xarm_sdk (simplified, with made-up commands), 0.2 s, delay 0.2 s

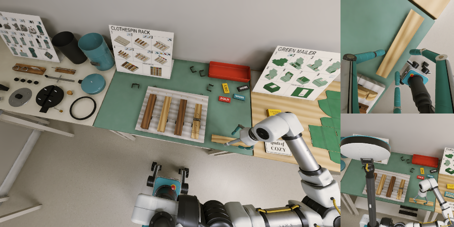R 460 -332 883, 0 1 -100, -100 -1 0, 75, tips 0 -44 200, 38 22 200, -38 22 199. Base. Camera 282 0 1633, 35 7 -93, 18 -98 -1
arm.set_servo_cartesian([460.1, -332.0, 882.8, 179.9, 0.6, -89.7])
arm.set_gripper_position(366)
arm.move_thumb(0.0, -44.1, 199.7)
arm.move_index(38.2, 22.0, 199.7)
arm.move_middle(-37.8, 22.1, 199.3)
base.move(0.0, 0.0, 0.0)

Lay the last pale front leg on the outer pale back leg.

arm.set_servo_cartesian([459.8, -333.2, 878.1, 179.9, 0.3, -89.9])
arm.set_gripper_position(367)
arm.move_thumb(0.0, -44.3, 199.7)
arm.move_index(38.5, 22.1, 199.7)
arm.move_middle(-38.1, 22.4, 199.3)
base.move(0.1, -0.1, 0.0)
